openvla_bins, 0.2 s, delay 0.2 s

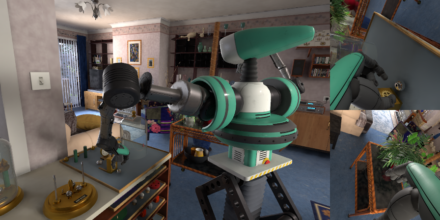R 534 -256 1213, -3 97 23, -47 -21 85, 96, tips 15 -12 123, 21 106 124, 4 106 125, -13 107 122, -28 104 102. L -227 267 886, -33 82 47, -68 14 -72, 18, tips 15 -24 124, 15 -71 125, 7 -44 74, -10 -40 66, -21 -39 60. Base. Camera 1332, 4 -97 -22

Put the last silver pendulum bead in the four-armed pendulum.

128 128 128 128 128 128 255 128 128 128 128 128 128 128 128 128 128 128 128 128 128 128 128 128 128 129 129 128 49 128 128 128 128 128 128 128 128 128 128 128 128 128 128 128 128 128 128
